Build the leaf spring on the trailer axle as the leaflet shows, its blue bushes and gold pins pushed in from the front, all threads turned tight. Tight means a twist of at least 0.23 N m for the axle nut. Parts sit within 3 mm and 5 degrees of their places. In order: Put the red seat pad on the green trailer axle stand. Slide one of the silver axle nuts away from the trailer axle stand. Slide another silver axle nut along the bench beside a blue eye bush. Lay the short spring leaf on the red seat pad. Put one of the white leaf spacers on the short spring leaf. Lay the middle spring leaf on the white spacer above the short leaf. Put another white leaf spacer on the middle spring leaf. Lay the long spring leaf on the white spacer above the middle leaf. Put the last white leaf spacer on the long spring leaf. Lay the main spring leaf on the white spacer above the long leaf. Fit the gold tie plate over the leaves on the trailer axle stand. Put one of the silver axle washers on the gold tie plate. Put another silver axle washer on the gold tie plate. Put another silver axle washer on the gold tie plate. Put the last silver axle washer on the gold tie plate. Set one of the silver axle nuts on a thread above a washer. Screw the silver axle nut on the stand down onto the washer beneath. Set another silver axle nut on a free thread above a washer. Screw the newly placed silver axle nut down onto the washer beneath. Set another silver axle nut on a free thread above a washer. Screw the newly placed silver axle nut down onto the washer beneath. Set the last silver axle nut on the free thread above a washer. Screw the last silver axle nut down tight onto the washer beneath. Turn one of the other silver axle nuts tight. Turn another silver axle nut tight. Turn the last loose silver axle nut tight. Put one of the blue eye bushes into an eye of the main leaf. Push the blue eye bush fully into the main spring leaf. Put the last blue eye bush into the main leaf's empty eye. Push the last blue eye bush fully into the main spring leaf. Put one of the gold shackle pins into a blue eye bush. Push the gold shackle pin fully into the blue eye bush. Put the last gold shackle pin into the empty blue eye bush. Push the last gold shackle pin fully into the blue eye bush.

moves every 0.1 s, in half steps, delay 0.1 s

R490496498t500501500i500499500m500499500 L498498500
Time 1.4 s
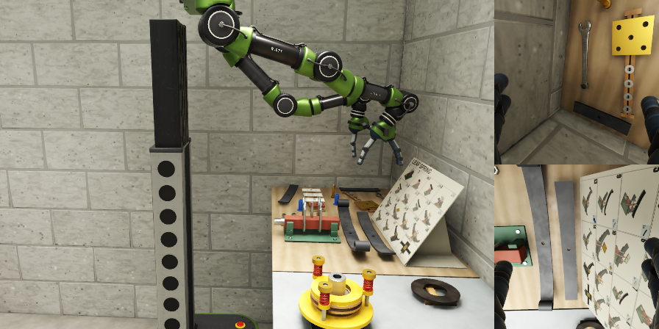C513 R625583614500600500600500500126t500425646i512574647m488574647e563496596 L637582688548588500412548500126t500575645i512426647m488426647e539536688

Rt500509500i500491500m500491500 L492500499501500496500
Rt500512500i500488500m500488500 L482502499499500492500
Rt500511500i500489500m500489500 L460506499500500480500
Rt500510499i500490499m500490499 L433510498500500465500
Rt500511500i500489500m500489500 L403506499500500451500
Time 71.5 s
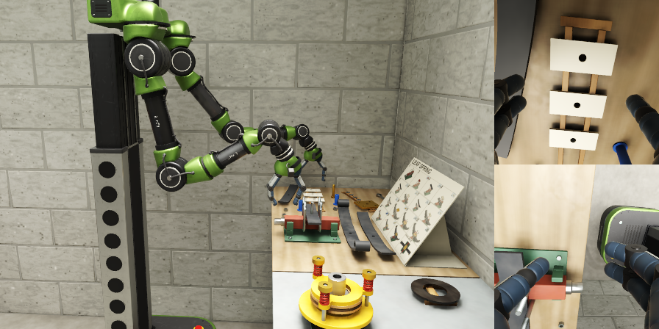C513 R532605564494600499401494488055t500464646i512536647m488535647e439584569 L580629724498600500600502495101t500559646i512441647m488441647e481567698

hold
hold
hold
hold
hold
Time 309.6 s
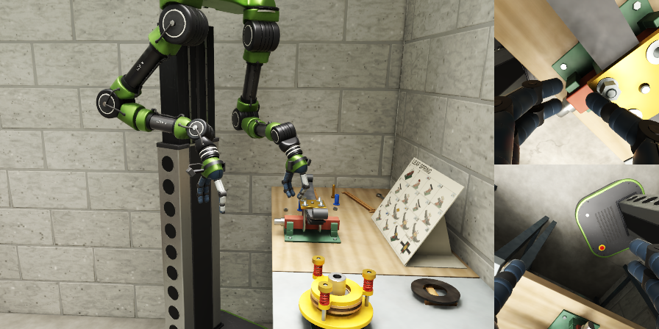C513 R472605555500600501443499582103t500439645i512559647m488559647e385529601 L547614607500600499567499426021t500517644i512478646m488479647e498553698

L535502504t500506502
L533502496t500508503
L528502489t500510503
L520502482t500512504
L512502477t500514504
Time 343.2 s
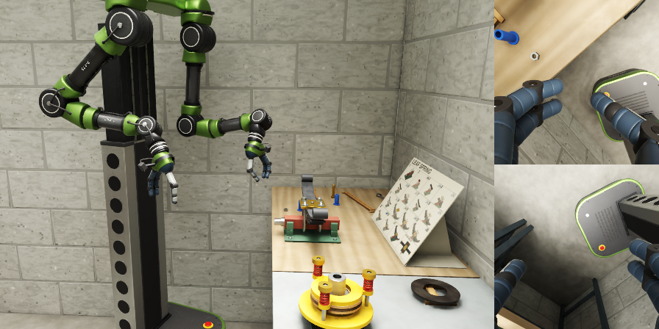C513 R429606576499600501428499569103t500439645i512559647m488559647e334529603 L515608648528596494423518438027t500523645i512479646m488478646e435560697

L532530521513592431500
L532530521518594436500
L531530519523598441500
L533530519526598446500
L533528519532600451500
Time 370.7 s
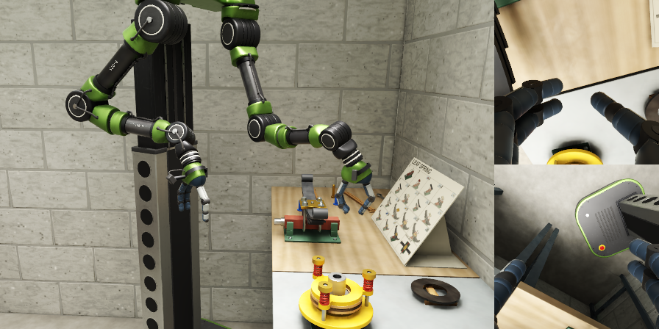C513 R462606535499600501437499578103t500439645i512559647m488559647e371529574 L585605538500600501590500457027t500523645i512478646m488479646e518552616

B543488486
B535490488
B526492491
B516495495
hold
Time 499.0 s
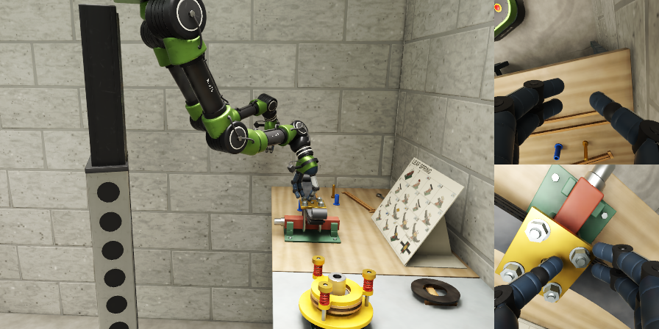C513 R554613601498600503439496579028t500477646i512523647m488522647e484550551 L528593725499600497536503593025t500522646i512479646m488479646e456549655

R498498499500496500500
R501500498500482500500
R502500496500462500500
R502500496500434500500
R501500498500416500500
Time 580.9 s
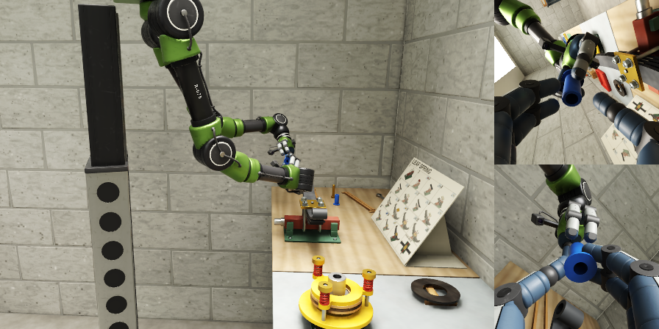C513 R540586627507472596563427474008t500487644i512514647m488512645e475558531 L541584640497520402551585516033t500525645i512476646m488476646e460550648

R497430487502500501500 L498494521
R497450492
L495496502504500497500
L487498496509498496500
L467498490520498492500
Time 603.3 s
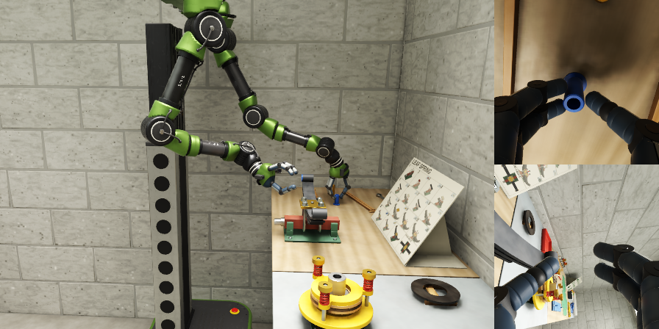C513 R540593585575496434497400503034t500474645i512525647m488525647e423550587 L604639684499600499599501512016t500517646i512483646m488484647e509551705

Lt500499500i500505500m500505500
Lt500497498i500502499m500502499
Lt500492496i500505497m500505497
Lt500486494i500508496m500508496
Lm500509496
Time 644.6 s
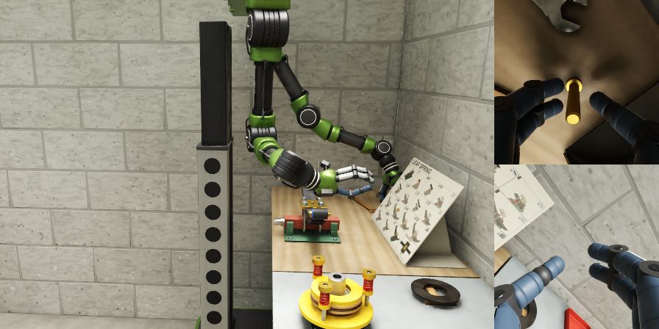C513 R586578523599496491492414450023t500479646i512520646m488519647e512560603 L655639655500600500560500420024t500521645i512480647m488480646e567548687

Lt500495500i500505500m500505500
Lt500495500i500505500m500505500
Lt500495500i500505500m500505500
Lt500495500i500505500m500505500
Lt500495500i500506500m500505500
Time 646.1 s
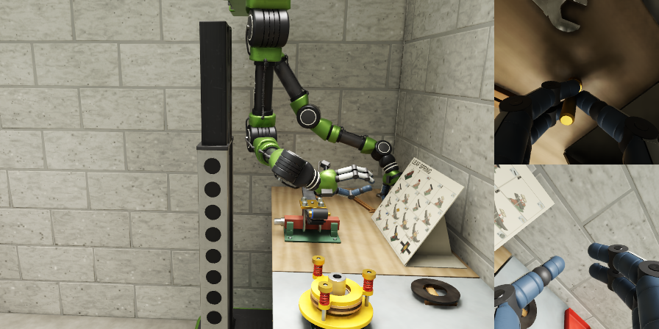C513 R586578523599496491492414450023t500479646i512520646m488519647e512560603 L655640655500600500560500420000t500507645i512495646m488491646e567548687

L500500500
hold
hold
hold
R509496513500496498500t500496500i500503501m500504500 L498484502
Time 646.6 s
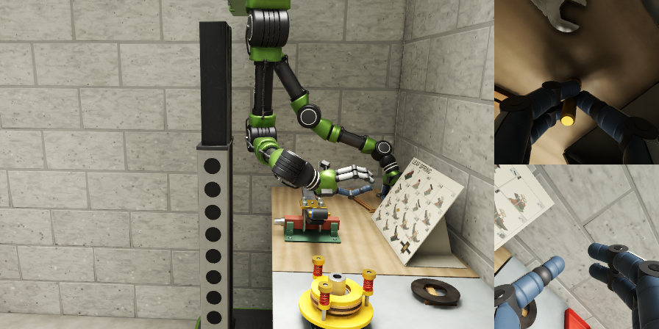C513 R586578523599496491492414450023t500479646i512520646m488519647e512560603 L655640655500600500560500420000t500507644i512495646m488491646e568548687

R525494527500488496500 L498466502
R554490555499478494500t500497500i500503500m500503500 L489432505493498505500
R577486578497466492500 L477404505484498512500
R595486600497458490500 L450384498467494524500
R601488613497452488500 L425380485449492536500
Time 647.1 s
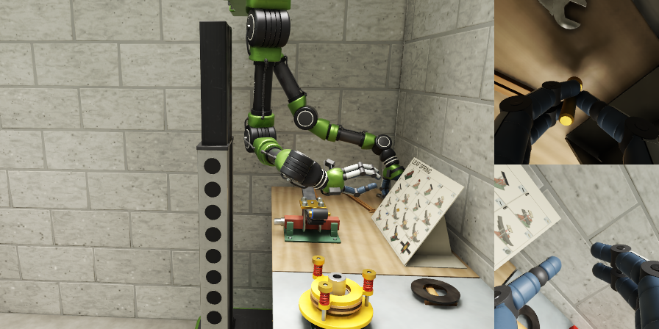C513 R594577530600493501495414450030t500476646i512522647m488523647e511560603 L654631655498600497560499420000t500507644i512495646m488491646e563551689

R600498625498448486500 L400392458436490547500
R593506632498446486500 L389410431428492550500
R581520636498444486500 L389430402423494551500
R564532640498442486500 L397444385419494553500
R544548642498440484500 L419448382413496554500
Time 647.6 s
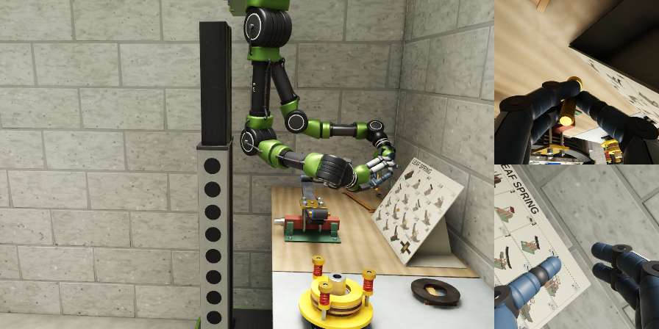C513 R614577556592484537504413451030t500476646i512523646m488523647e510561594 L635610645472585455567484428000t500507644i512495646m488491646e554555693

R525562644498440484500 L446448393409496552500
R505574644498442486500 L480450427423496541500
R491582640498444486500 L503458460442496529500
R478584632497448488500 L512474487466496516500
R474582620497452488500
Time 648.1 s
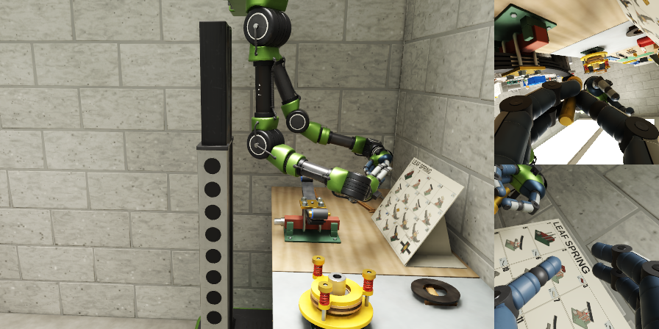C513 R619590587567476570514411456030t500476646i512523646m488523647e517561586 L624598624453535419576471442000t500507644i512495645m488491646e557554692

R475566594497464490500
R478546566497474494500
R486524537
R492510517498492500500 L496498500
hold
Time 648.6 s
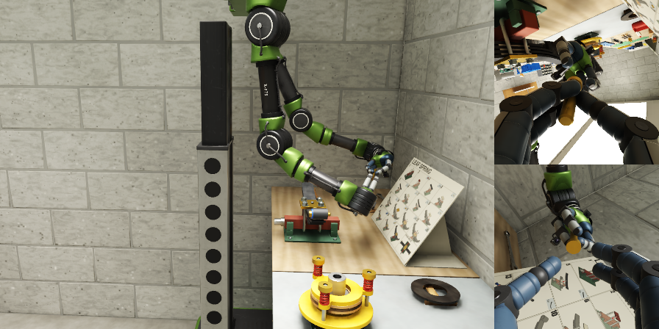C513 R614603606545473585518410461030t500476646i512523646m488523647e523561584 L626597624453528416578469446000t500507644i512495645m488491646e559553692

hold
hold
R507498511502498498500 L498498502
R516496522502496496500
R524494533505494495500
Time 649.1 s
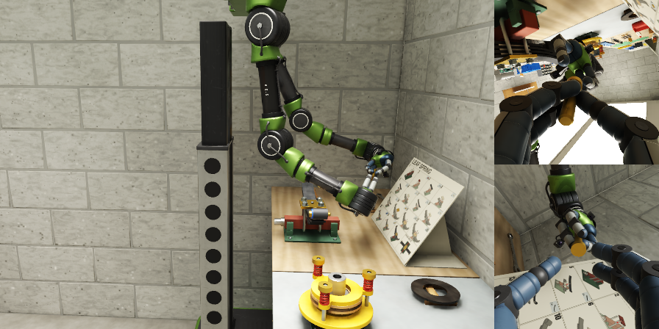C513 R614603607544473586519410462030t500476646i512523646m488523647e524561583 L625597624453528416578469445000t500507644i512495646m488491646e559553692

R528490540505494495500
R524490539
R514490534
R508492521
hold
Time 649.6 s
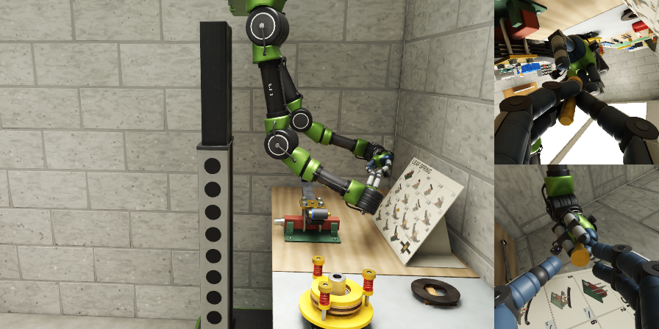C513 R619602614540469586518410460030t500476646i512523646m488523647e529560583 L626597624453528416578469445000t500507644i512495646m488491646e559553692

hold
R498498500t500505500i500496500m500495500
Ri500495500m500494500
Rt500505500m500494500
Rt500505500i500495500m500494500
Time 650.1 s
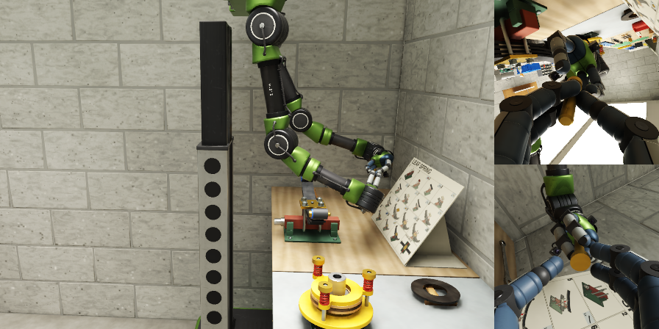C513 R620601615540469586518410460024t500479646i512520646m488520647e529560583 L625597624453528416578469445000t500507644i512495646m488491646e559553692

Rt500505500i500495500m500494500
Rt500505500i500495500m500494500
Rt500505500i500498500m500494500
Rt500501500i500501500m500494500
Rt500510496i500492497m500493497
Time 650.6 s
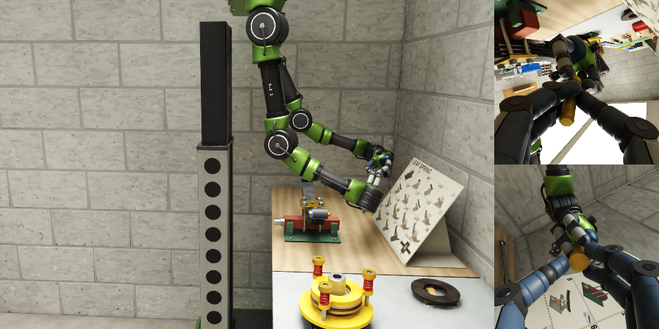C513 R620601615540469586518410460012t500485646i512516647m488512647e529560583 L625597624453528416578469445000t500507644i512495645m488491646e559553692

Rt500518491i500484494m500486493
Rt500519491i500483494
Ri500483494m500487494
Ri500482493
Rm500489495
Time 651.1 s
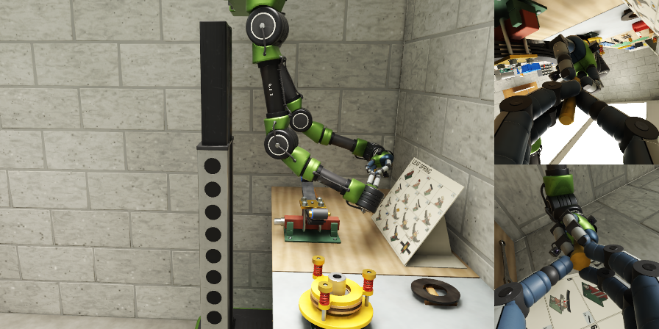C513 R620601615540469586518410460007t500488645i512516647m488509646e529560583 L625597624453528416578469445000t500507644i512495645m488491646e559553692

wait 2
Lt500496498i500502499m500505498
Lt500503499i500495500m500498499
Lt500512501i500487501m500491500
Lt500514501i500485501m500489500
Li500485502m500490501
Ri500481492 Li500488501m500492501
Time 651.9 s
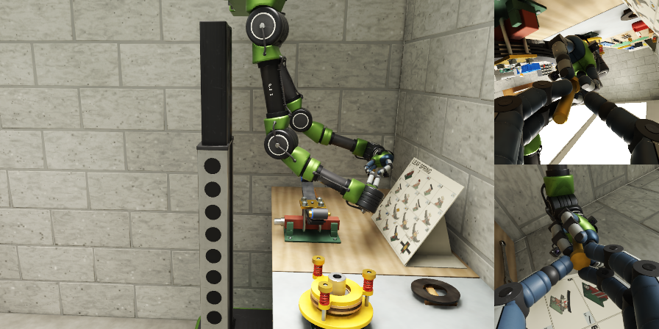C513 R620601615540469586518410460007t500488645i512516647m488508646e529560583 L625597624453528416578469446018t500518645i512484646m488483646e559553692

Rm500490496 Li500495500m500497500
Li500501500m500500499
Rm500491496 Lm500501500
Lm500501500
R495500495 L501498508
R493502491 L506494517
R490502483 L515486530
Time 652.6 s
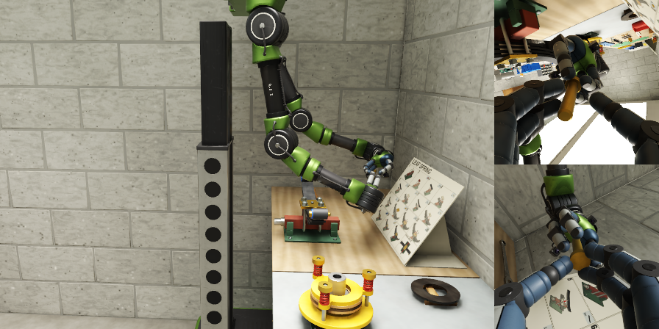C513 R620601615540469586518410460007t500488644i512516647m488508646e529560583 L625597624453528416578469445025t500522645i512479647m488479646e559553692

R486498478 L518476536
R487474476 L520454539
R488440480 L516424532
R491404487 L510392521
R495378495t500517492i500480491m500490496 L503370510
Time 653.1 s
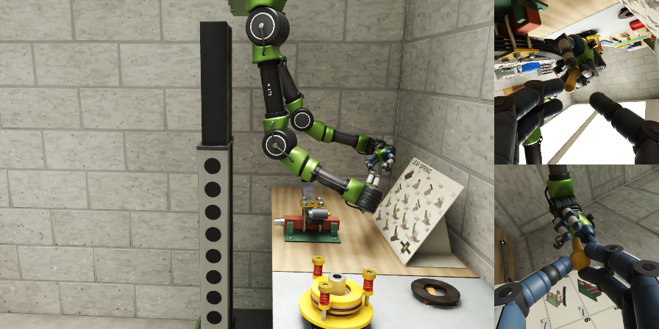C513 R618598611540469586518410460007t500488644i512516647m488508646e526560583 L629590631453528416578469446025t500522645i512480647m488479646e560553694

R496378500t500520490i500478490m500488495 L498376504
R498400502t500522489i500476489m500486494 L496400502
R498436502t500523488i500475488m500485493 L496438502
Rm500486493 L498468500
R498488500
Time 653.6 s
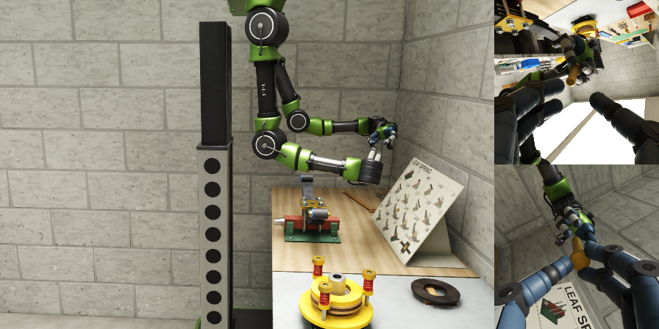C513 R617577610540470586518410460006t500488644i512516647m488507646e519561586 L630568632453528417578469445025t500522645i512480647m488479646e556554695

hold
hold
hold
hold
hold
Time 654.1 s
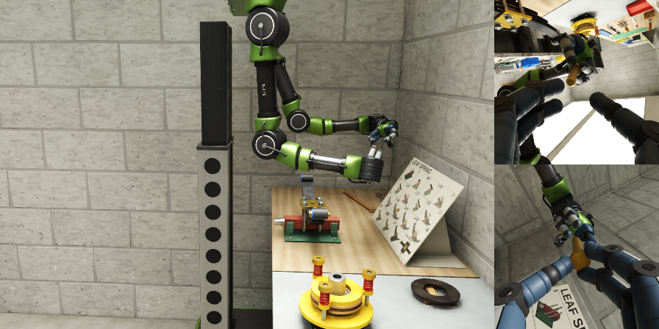C513 R618576610540469586518410460006t500489644i512516647m488507645e519561586 L630566632453528416578469445025t500522645i512480647m488479646e556554695

B498500500
Ri500474487m500488494 B492502500
B482504500
B471507500
B461509500
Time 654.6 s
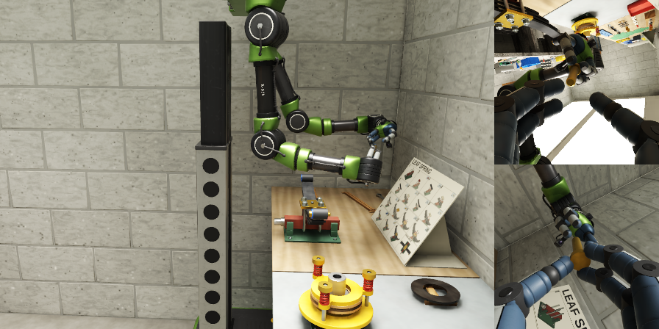C513 R616576610540469586518410460006t500488644i512516647m488507645e516561587 L628567632452528417578470445025t500522645i512480647m488479646e553554696

B453512500
L491496505500500500500 B445513499
B439514499
B435515499
B432516500
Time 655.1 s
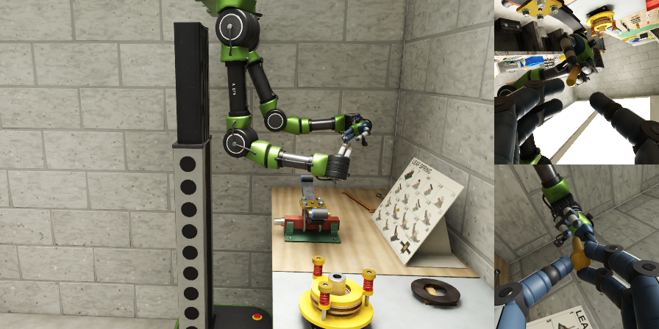C513 R589575618540469586518410460006t500488644i512516647m488507645e491561594 L602566640452528417578469445025t500522645i512480647m488479646e528554703

B430517500
B430517500
B431517499
B433516499
B437515500
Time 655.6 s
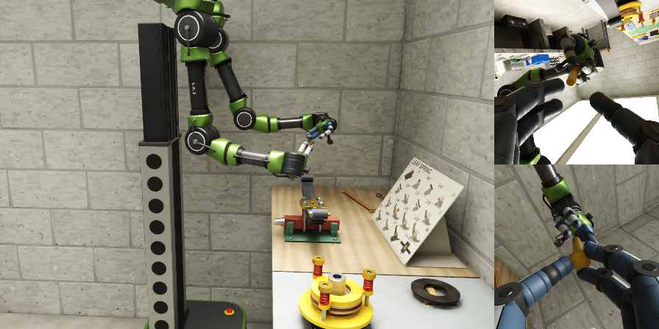C513 R554575628540469586518410460006t500488644i512516647m488507645e456561604 L567566650452528417578469445025t500522645i512480647m488479646e494554713

B443513500
B450511500
B457510500
R502500498500498500500t500522489i500473486m500489495 B466508500
B476506500
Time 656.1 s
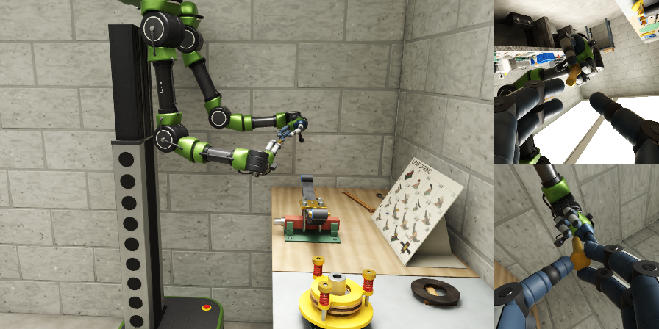C513 R526575636540469586517410460006t500488644i512516647m488507645e429561612 L539566658452528417578469445025t500522645i512480647m488479646e466554721

B486503500
hold
R504502498
hold
hold
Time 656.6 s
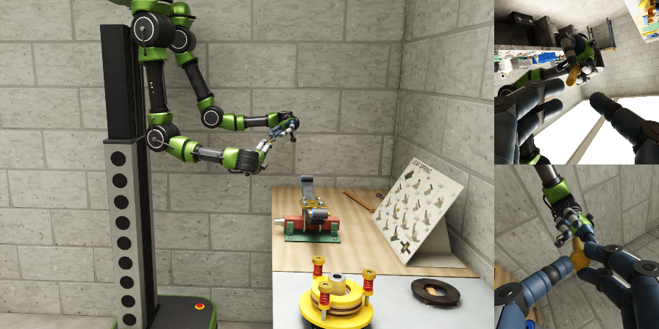C513 R520575638540469586518410460006t500488644i512515646m488507645e422561614 L532566660452528417578469445025t500522645i512480647m488479646e459554723

hold
hold
hold
hold
hold
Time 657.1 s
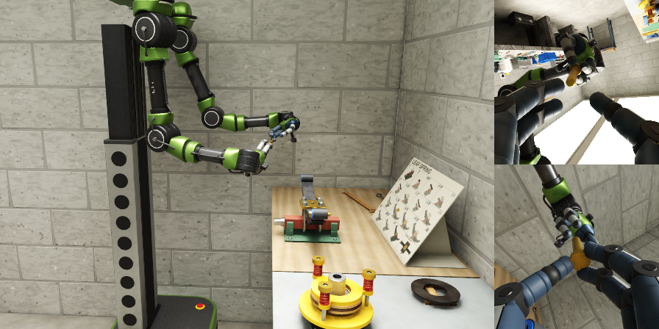C513 R520575638540469587518410460006t500488644i512515646m488507645e422561614 L532566660452528417578469445025t500522645i512480647m488479646e459554723

R504510504509508507500 L500500500
R507524509518516518500
R512546521536532534500
R519564530553546550500
R526578537565558562500
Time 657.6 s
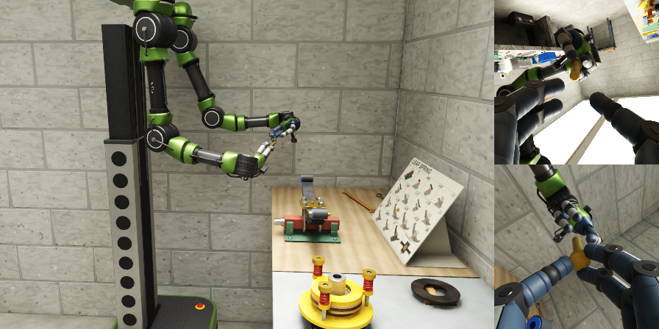C513 R522579639549466580522416451006t500488644i512515646m488507645e420561615 L533567660452528417578470445025t500522645i512480647m488479646e459554723

R530586540573564569500
R532590540574568571500
R532590538574568571500
R530586536571564569500
R526580533565556564500i500472485m500490496
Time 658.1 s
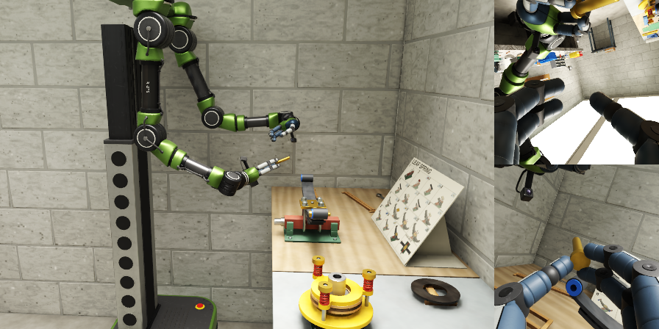C513 R530596646591470530518463409006t500488644i512515646m488507645e409561616 L532566660452528417578469445025t500522645i512480647m488479646e459554723

R519564526549542550500
R514544520532528534500
R507522511518516518500
R501508506
hold
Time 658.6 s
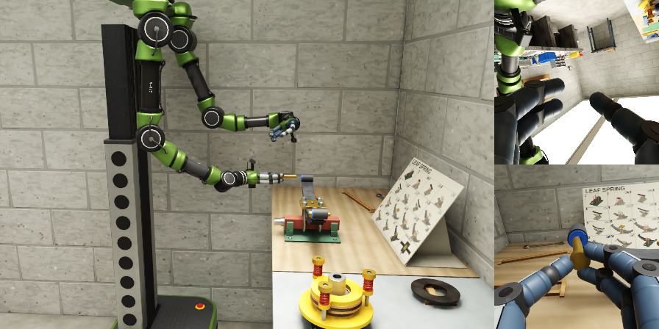C513 R535609650600499496496499400006t500488644i512515646m488507646e410561613 L533567660452528417578470445025t500522645i512480647m488479646e459554723

hold
hold
hold
R504500500498504500500
R510502503498508498500
R522502504498510496500
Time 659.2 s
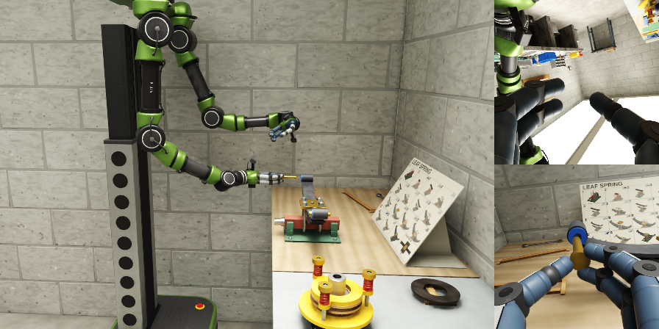C513 R535609651600500494494500400006t500488644i512515646m488507646e410561613 L532567660452528417578470445025t500522645i512480647m488479646e459554723

R528502503500508496500
R528500501
R518500500
R510498499
hold
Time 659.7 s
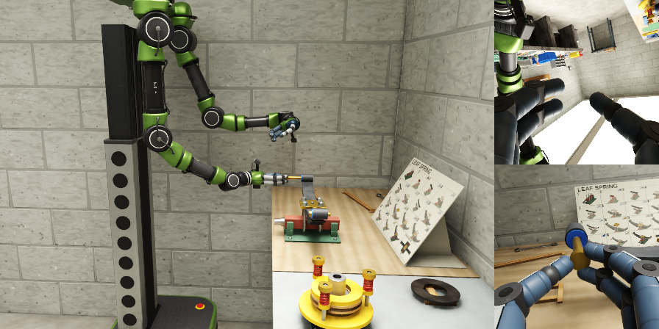C513 R540610651599498489489500401006t500488644i512515646m488507646e416561615 L533567660452528417578470445025t500522645i512480647m488479646e459554723

hold
hold
hold
R506498501
R514498500
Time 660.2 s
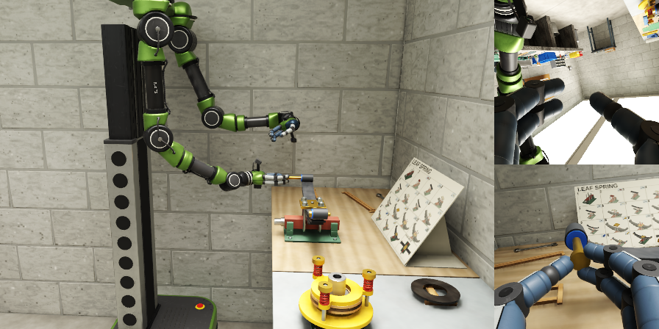C513 R540610651599498489489500401006t500488644i512515646m488507646e416561615 L532566660452528417578470445025t500522645i512480647m488479646e459554723

R526498499
R534498498
R541498497
R543498497t500521489i500471484
R536498498
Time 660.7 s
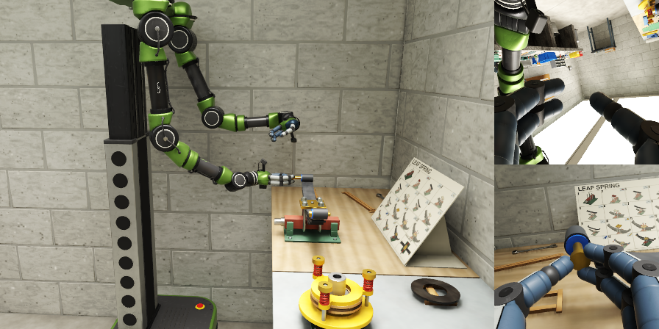C513 R547610651599498489489500401006t500488644i512515646m488507646e421561617 L532567660452528417578470445025t500522645i512480647m488479646e459554723

R528498499t500516493i500478489m500492497
R516498500t500506498i500492497m500497499
Rt500499500i500501500m500501500
R500498500t500498500i500502500m500502500
Rt500497500i500503500m500504500
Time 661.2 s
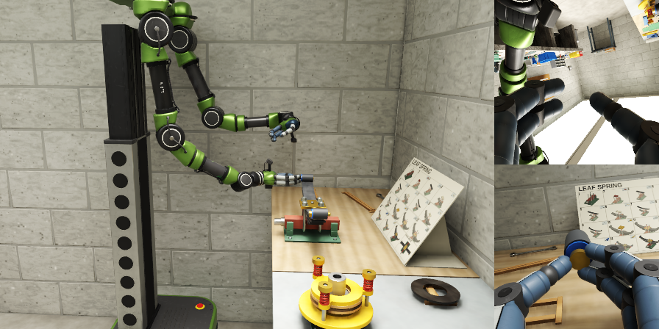C513 R552610650599498489489500401009t500486645i512517647m488508646e427561618 L532567660452528417578470445025t500522645i512480647m488479646e459554723

Rt500497500i500503500m500505500
Rt500495500i500504500m500511501
Ri500502499m500512500
Ri500499499m500510500
Rt500498500i500498500m500503500
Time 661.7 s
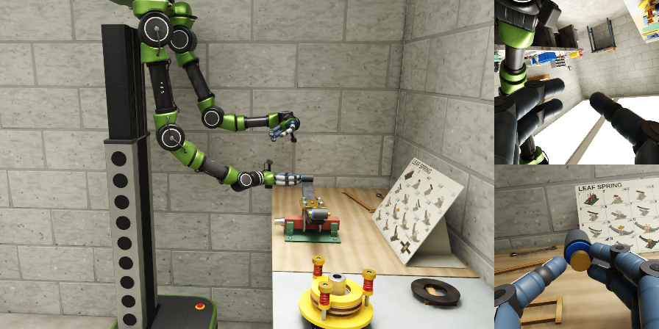C513 R552610650599498489489500401022t500481645i512521646m488519646e427561618 L532567660452528417578470445025t500522645i512480647m488479646e459554723

Rm500499500
hold
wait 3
R492500499
R484500500
R474500497
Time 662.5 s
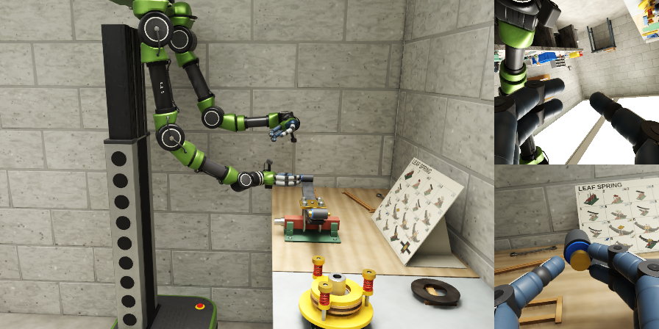C513 R552610650599498489489500401023t500479645i512519647m488520646e427561618 L532567660452528417578470445025t500522645i512480647m488479646e459554723

R469498490
R475496475
R486498466
R503496470
R514498481
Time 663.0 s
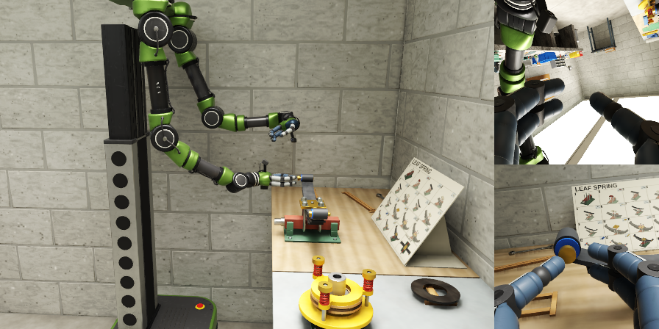C513 R547610647599498489489500401023t500479645i512519647m488520646e422561617 L532566660452528417578469445025t500522645i512480647m488479646e459554723

R517498494
R514498498
hold
R502498500
Rt500500501
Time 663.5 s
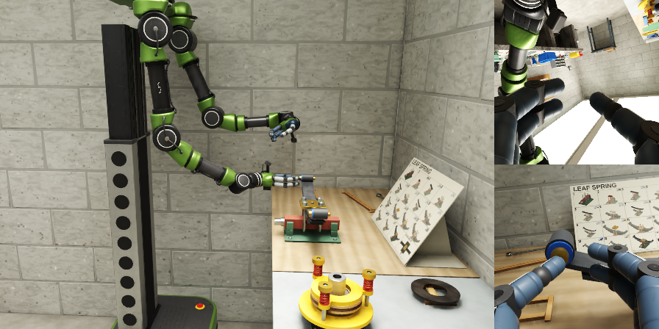C513 R550610645599498489489500401023t500480645i512519647m488520646e424561617 L532566660452528417578469445025t500522645i512480647m488479646e459554723

hold
Rt500499501
hold
R496498500
R486498500
R468498500
R447498502
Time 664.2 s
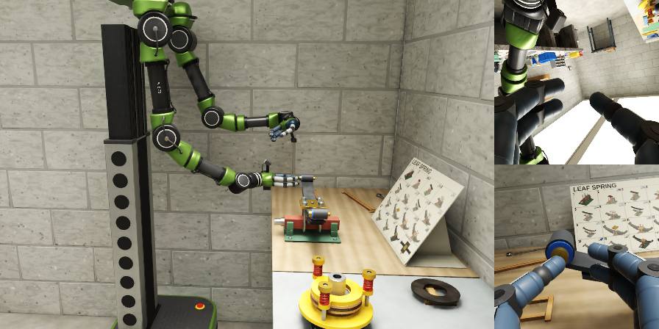C513 R550610645599498489489500401023t500479646i512519647m488520646e423561617 L532567660452528417578470445025t500522645i512480647m488479646e459554723

R439498503
R445498504
R464498502
R482500500
hold
